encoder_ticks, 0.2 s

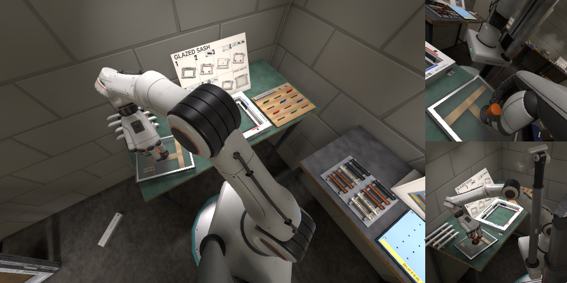R joints -70 40 74 -33 128 155, 209 488 99, 0 -3 -100, -67 -74 3, 23, tips 21 44 176, 34 87 178, 8 90 178, -15 61 79, -31 59 72. Torso joints 470. Base. Camera 2 180 698, 46 15 -87, 32 -95 0
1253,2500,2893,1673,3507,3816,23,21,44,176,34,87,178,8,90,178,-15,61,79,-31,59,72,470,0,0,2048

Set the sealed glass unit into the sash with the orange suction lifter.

1253,2502,2896,1677,3496,3821,7,25,79,164,31,69,172,8,73,171,-15,61,78,-30,59,73,469,0,0,2048
